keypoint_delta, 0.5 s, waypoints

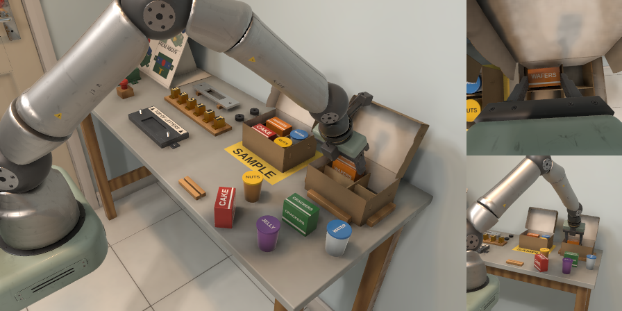R 268 536 715, 40 86 32, 63 0 -78, 66. Base. Camera 610, 0 59 81, 100 0 0

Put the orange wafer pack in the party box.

R501507500496501504502500496 B500500500
